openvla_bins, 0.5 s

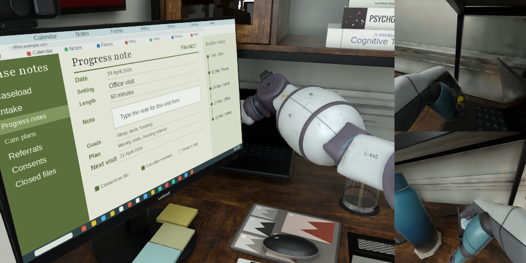R 722 100 783, -61 66 43, 28 -33 90, 119, tips 21 -14 152, 30 130 154, 6 130 155. L 40 9 1072, -20 54 82, 98 4 22, 9, tips 22 -41 153, 30 -73 154, 6 -68 154. Camera 490, 1 -94 -35

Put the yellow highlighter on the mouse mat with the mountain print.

128 128 128 128 128 128 255 128 128 128 128 128 128 128 128 128 207 142 83 128 138 142 0 129 125 127 127 131 128 128 129 128
